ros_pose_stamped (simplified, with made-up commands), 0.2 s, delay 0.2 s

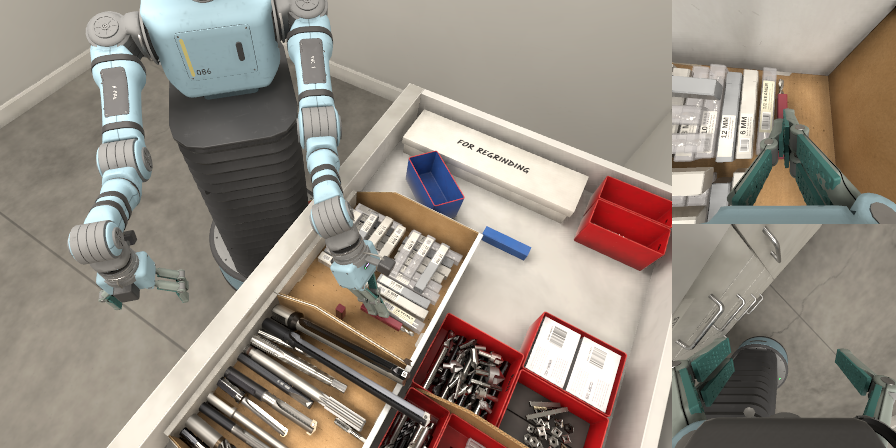R 552 -212 46, 0 0 -100, 0 -100 0, 120. L 665 229 43, 45 30 -84, 71 -69 14, 0. Camera 954 93 839, -53 10 -84, 21 98 -1
right_pose: {position: {x: 0.5518, y: -0.2125, z: 0.0455}, orientation: {x: 1.000, y: 0.000, z: 0.000, w: 0.000}}
right_gripper: {position: 0.1200}
left_pose: {position: {x: 0.6653, y: 0.2293, z: 0.0435}, orientation: {x: -0.876, y: -0.390, z: -0.279, w: 0.045}}
left_gripper: {position: 0.0000}

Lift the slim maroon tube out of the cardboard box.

right_pose: {position: {x: 0.5519, y: -0.2124, z: 0.0452}, orientation: {x: 1.000, y: 0.000, z: 0.000, w: 0.000}}
left_pose: {position: {x: 0.6585, y: 0.2232, z: 0.0400}, orientation: {x: -0.879, y: -0.390, z: -0.272, w: 0.048}}
